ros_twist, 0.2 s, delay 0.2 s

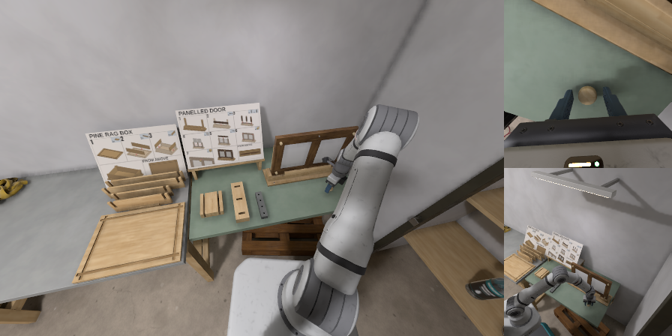R 569 -239 25, 0 0 -100, 70 -71 0, 52. Base. Camera 4 154 766, 68 4 -73, 6 -100 0

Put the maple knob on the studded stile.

twist: {linear: {x: 0.001, y: -0.001, z: 0.001}, angular: {x: 0.00, y: 0.00, z: 0.00}}
gripper: {position: 0.000}
cmd_vel: {linear: {x: 0.000, y: 0.000}, angular: {z: 0.00}}
